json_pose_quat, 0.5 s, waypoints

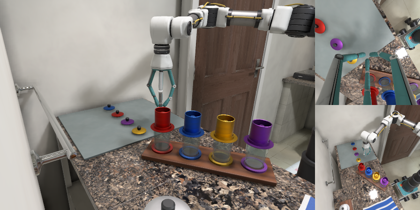R 576 -429 1018, 0 0 -100, -36 93 0, 15, tips 0 -14 199, 12 7 199, -12 6 199. Base. Camera 1043 194 1310, -55 -76 -35, -81 58 1
{"arm": {"position": [0.576, -0.429, 1.018], "rotation": [0.001, 0.181, -0.984, -0.002], "gripper": 0.015, "thumb": [0.000, -0.014, 0.199], "index": [0.012, 0.007, 0.199], "middle": [-0.012, 0.006, 0.199]}, "base": [0.000, 0.000, 0.000]}

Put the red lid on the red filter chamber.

{"arm": {"position": [0.577, -0.472, 0.992], "rotation": [-0.001, 0.181, -0.984, 0.001], "index": [0.011, 0.007, 0.199]}}
